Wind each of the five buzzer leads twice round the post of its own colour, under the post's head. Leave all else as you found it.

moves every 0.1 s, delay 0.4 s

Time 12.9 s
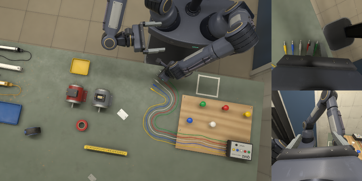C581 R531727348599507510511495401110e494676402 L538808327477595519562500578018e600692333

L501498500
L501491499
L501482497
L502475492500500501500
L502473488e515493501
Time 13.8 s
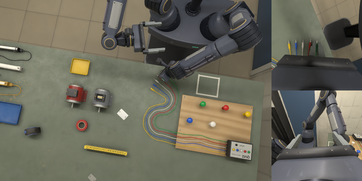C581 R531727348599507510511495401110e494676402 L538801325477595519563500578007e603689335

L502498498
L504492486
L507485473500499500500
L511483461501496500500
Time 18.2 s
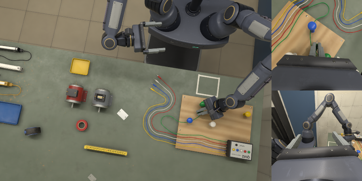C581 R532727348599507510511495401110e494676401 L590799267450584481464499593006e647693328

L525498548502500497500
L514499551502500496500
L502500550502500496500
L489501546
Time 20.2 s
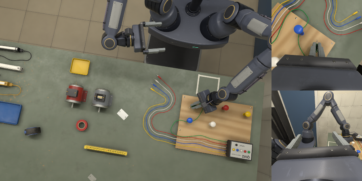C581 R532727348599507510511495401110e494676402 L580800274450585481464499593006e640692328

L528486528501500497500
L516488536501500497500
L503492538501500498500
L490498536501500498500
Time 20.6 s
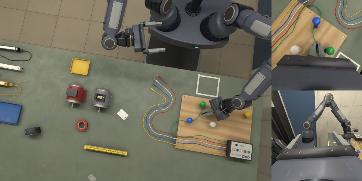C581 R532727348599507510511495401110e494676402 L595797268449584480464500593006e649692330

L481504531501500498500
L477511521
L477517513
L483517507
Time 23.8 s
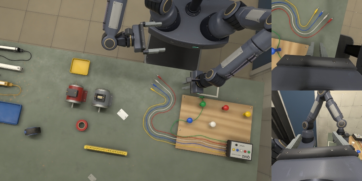C581 R532727348599507510511495401110e494676401 L560791307460592503513503599018e624682339

L475513515500515497500
L489509507500508499500
L497504503
L501501501
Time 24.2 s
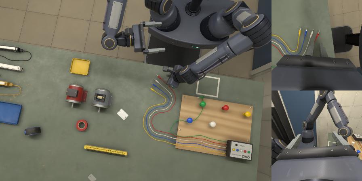C581 R532727348599507510511495401110e494676401 L541795317470594514546501589018e609686336

hold
hold
hold
hold
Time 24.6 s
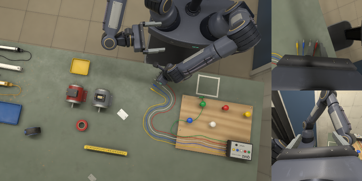C581 R531727348599507510511495401110e494676401 L534799321475595518558500581018e601691334

hold
L502499500
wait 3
L501508501
L501517501
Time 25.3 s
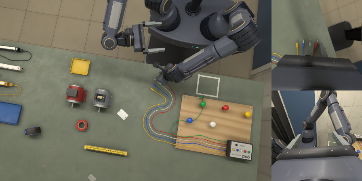C581 R531727348599507510511495401110e494676401 L534799321475595518558500581018e602691334

L501518501
L501514501
L501509501e499506494
L501505500
L501502500
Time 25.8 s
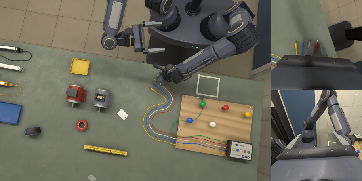C581 R531727348599507510511495401110e494676401 L534803321475595518558500581018e600693333

hold
hold
L501499501499500500482
hold
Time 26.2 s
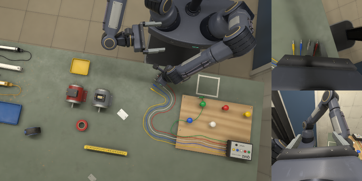C581 R531727348599507510511495401110e494676401 L534808321475595518558500581018e599695330

L501499501500500500500
hold
L501498500
L501491499
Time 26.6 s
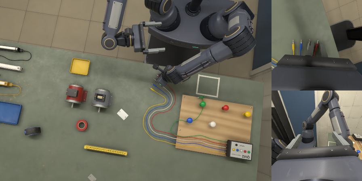C581 R531727348599507510511495401110e494676401 L534808321475595517558500581017e599695331

L501482497
L502475492
L503472488
L503483491
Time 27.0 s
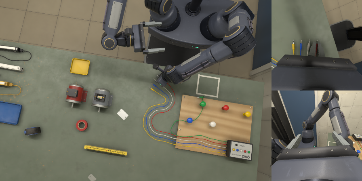C581 R531727348599507510511495401110e494676401 L534807321475595518558500581006e599695331

hold
L501499500
hold
L501498499
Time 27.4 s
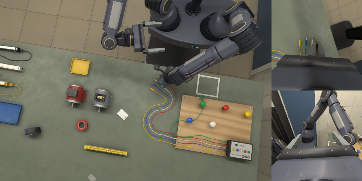C581 R532727348599507510511495401110e494676401 L535797317475595518558500581006e603691333

L505492488
L510485474500498501500
L514484462501496501500
L516486455501493501500
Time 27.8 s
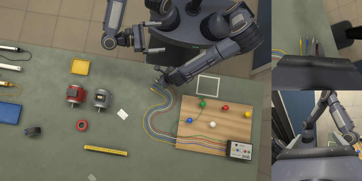C581 R531727348599507510511495401110e494676401 L535797316475595518558500581006e604691333

L517491452501490502500
L519496451501488502500
L520501451501488503500
L521505450501487503500
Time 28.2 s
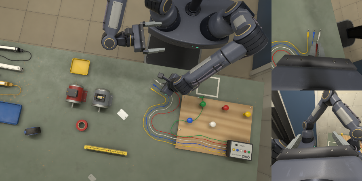C581 R532727348599507510511495401110e494676401 L540791300473595517553500585006e609692329

L521508452500487503500
L522509453500487503500e512522480
L523507452500488504500
L525504453500488504500
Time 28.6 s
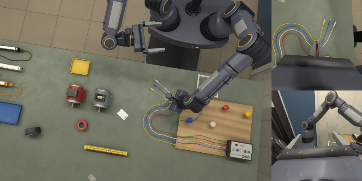C581 R532727348599507510511495401110e494676402 L547790281467593514539500592006e612696324

L527500456500487503500
L530499461500487503500
L538499470500487504500
L545500482500487504500
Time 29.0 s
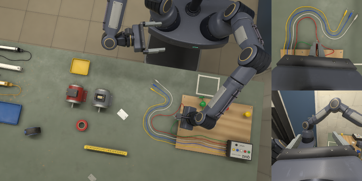C581 R532727348599507510511495401110e494676402 L557794260461592508521500598006e617705316

L551499488500487503500
L553498490499487503500
L554499491499487503500
L553499493500488503500
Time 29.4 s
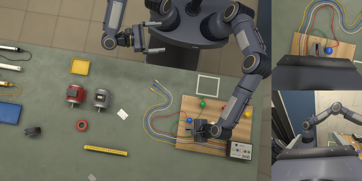C581 R532727348599507510511495401110e494676402 L574794244454589500499500600006e627711312

L550499497500488503500
L548500504499488502500
L544502516499487501500
L538504527500487501500
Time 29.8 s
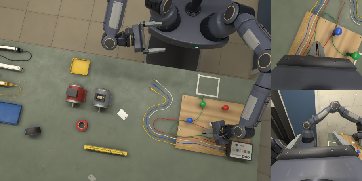C581 R532727348599507510511495401110e494676402 L594794240452587491482500598006e638708314

L535508535500488501500
L534511539500488501500
L533510542500487500500
L530506542500488500500
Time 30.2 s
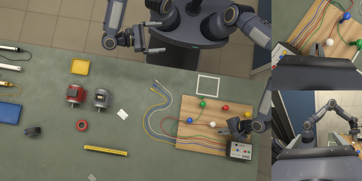C581 R532727348599507510511495401110e494676402 L614795244452585481463500593006e649704320

L524503543501491499500
L516501544501493499500
L501499543502496498500
L487499540502499498500
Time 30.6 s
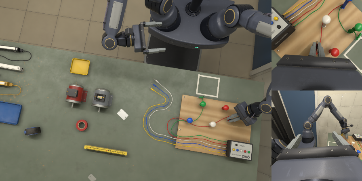C581 R532727348599507510511495401110e494676401 L630799263456585470444500583006e661693335

L474499530
L466500519501501499500
L461500505
L461499492500500501500
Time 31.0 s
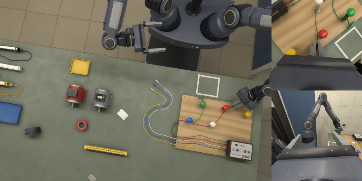C581 R532726348599507510511495401110e494676401 L633799279460586469439500579006e663688344

L468499478499500502500
L478499469498500502500e491511479
L491499462498500502500
L505498462498500502500
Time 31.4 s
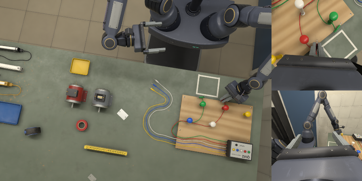C581 R532727348599507510511495401110e494676401 L616800284460587470439500579006e656685343

L519498467498500502500
L530499475
L538498487
L541497501
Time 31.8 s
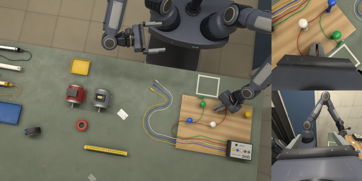C581 R532727348599507510511495401110e494676401 L611800270458585468439500580006e653688336

L541496517
L539495531501500499500
L534495540501500498500
L528497546502500497500
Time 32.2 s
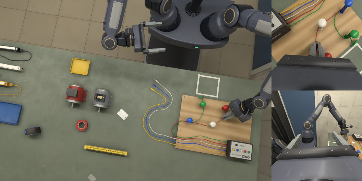C581 R532727348599507510511495401110e494676402 L626799262457584467439500579006e659692335

L519499551503500496500
L510499552
L497499549502500497500
L484500544503500497500
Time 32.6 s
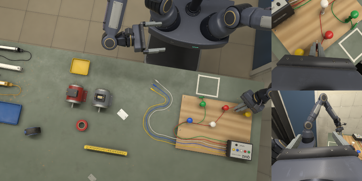C581 R532727348599507510511495401110e494676402 L639798275458585468439500579006e665689343

L471501533
L462501521
L456501506
L455501492
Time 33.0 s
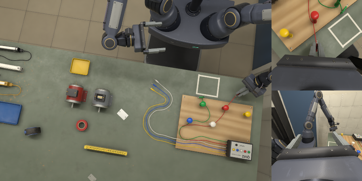C581 R532726348599507510511495401110e494676401 L639797298463588470439501579006e664681359

L457501478500500501500
L463501466498500502500
L474502457498500503500
L484501451497500503500e495516468
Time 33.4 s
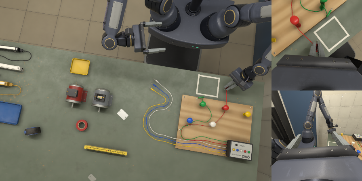C581 R532727348599507510511495401110e494676401 L624798302463588471439500579006e661679358

L495500449497500503500
L505500449497500503500
L516500457
L526499466498500502500
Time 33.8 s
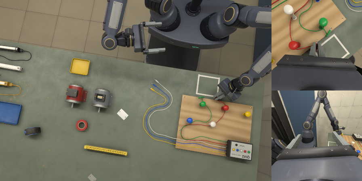C581 R532727348599507510511495401110e494676401 L610799286461587470439500579006e654683345

L535497479
L539496492
L538492507
L534488520501500499500
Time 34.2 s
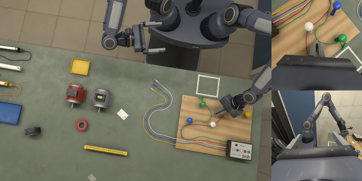C581 R532727348599507510511495401110e494676401 L615800264457584468439500580006e655691333

L523486531502500498500
L512487536502500498500
L500491536501500498500
L492498532501500498500
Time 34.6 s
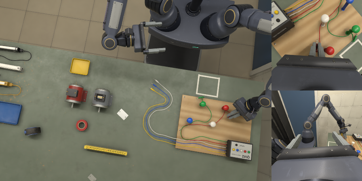C581 R532727348599507510511496401110e494676401 L629797264457584467439500579006e661692336

L488508524
L487516517502500499500
L490518511
L494516506501500499512
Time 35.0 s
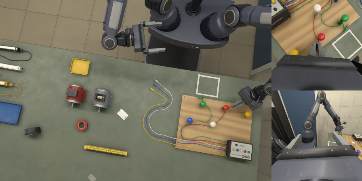C581 R532727348599507510511495401110e494676401 L632793280459586468439500579006e661683349

L498510504
hold
hold
hold
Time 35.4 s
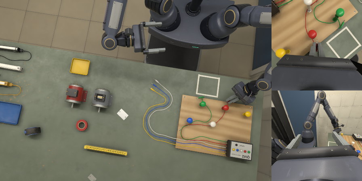C581 R532727348599507510511496401110e494676401 L628799284460586469439500579006e662684347

hold
hold
hold
L499500500
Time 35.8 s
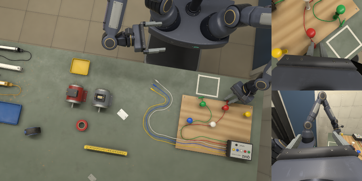C581 R532727348599507510511495401110e494676401 L628801285461587470439500579018e662685346

L498500500
hold
L500499501
hold
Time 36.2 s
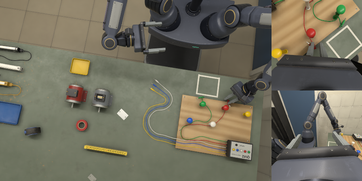C581 R532727348599507510511495401110e494676401 L627801284461587470439500579018e662686346

hold
hold
hold
hold
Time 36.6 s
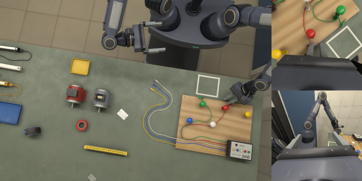C581 R532727348599507510511495401110e494676401 L627801284461587470439500579018e662686345

hold
hold
L500486501
L498473502500501500500
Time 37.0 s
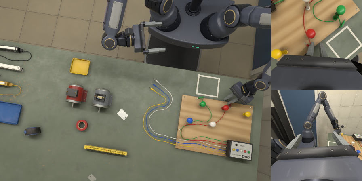C581 R532727348599507510511495401110e494676401 L627801284461587470439500579018e662686345

L488466505500504500500
L475468509500509499500
L460481513500515497500
L449497516500518497500e489500493
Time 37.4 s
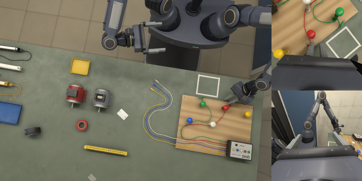C581 R532727348599507510511495401110e494676401 L627795284461587470439500580018e660682349

L443504518500520497500
L443504519500521497500
L443504519500521497500
L444504519500520496500
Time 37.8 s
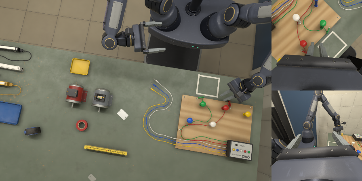C581 R532727348599507510511495401110e494676401 L614787288459588477453502588018e655678354

L444504519500520497500
L443504519500521497500
L444504518500520497500
L445504519500520497500
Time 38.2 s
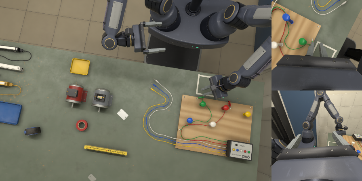C581 R532727348599507510511495401110e494676401 L589789296458590490482503598018e647680347

L445504519500520497500e462512483
L444505519500521497500
L447507517500520497500
L450510517500520497500
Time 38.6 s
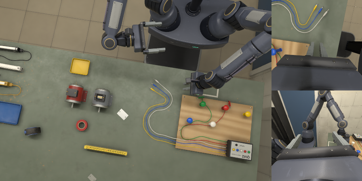C581 R532727348599507510511495401110e494676401 L564791304462592502513503599018e632682339

L460512514500517498500
L473512510500512499500
L488508505
L497504502499502500500
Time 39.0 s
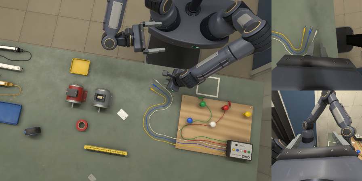C581 R532727348599507510511495401110e494676401 L540794311470594513543501590018e614688332

L501501500499500500500
L501500500
hold
hold
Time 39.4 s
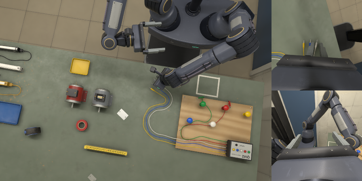C581 R531727348599507510511495401110e494676401 L530799315474595518556500583018e602695329

hold
hold
L502499501
L503499501
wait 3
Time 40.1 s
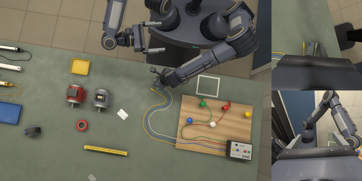C581 R531727348599507510511495401110e494676401 L530799315474595517556500583018e601695330

L501508501
L501516501
L501518501
L501514501
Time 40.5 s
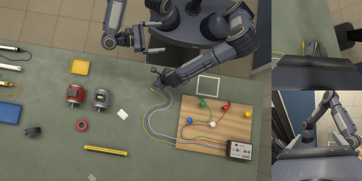C581 R531727348599507510511495401110e494676401 L530799315474595517556500583018e602695330

L501509501
L501505501
hold
hold
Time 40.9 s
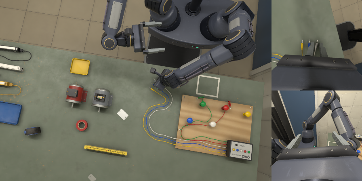C581 R531727348599507510511495401110e494676401 L530806315474595517556500583018e600697328

L501499500500500500482
hold
hold
L501500501
hold
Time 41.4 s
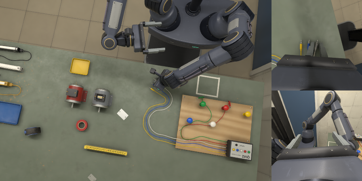C581 R531727348599507510511495401110e494676401 L530808315474595517556500583018e599699327

hold
L501498501
L501491500
L502482497
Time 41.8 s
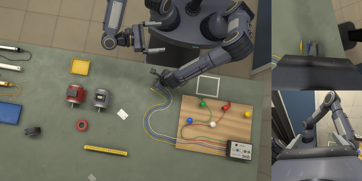C581 R531727348599507510511495401110e494676401 L530808315474595517556500583006e599699327

L503474491
L504473488e513494501
L503482491
hold
hold
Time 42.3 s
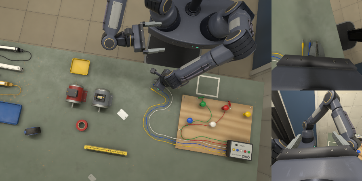C581 R531727348599507510511495401110e494676401 L531803314474595517556500583006e600697328

hold
hold
L507492488
L513485473500498501500
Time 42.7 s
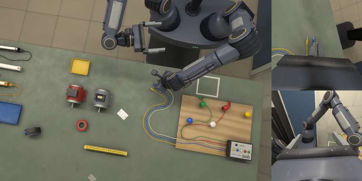C581 R531727348599507510511495401110e494676402 L531797310474595517556500583006e604695328

L517483461501495501500
L520486455501491501500
L523491451501488502500
L524497451501485503500
L525503451501484504500
